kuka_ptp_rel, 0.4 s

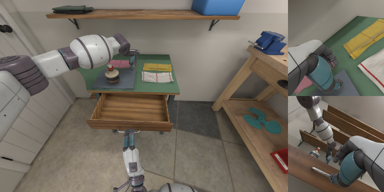R joints 49 29 -84 119 -97 -77 95, 481 85 699, 96 16 -25, 25 4 97, 37, tips 21 29 153, 30 87 155, 6 87 154. L joints 118 30 -86 72 57 -54 42, 1008 114 807, 9 -1 -100, -98 16 -9, 50, tips 21 -23 153, 30 -93 155, 6 -93 155. Torso joints 288. Base. Head 2 46. Camera 256 3 1239, 69 2 -72, 3 -100 0

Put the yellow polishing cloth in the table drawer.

R: PTP_REL {A1 1.45, A2 2.88, A3 3.48, A4 9.68, A5 9.77, A6 2.79, A7 -8.30}
R: GRIP(40.4)
R: SET_index({index_x 0.1, index_y 1.2, index_z 0.0})
R: SET_middle({middle_x 0.0, middle_y 1.6, middle_z 0.0})
L: PTP_REL {A1 -0.05, A2 -0.04, A3 -0.02, A4 -0.07, A5 0.00, A6 0.04, A7 -0.02}
L: GRIP(50.2)
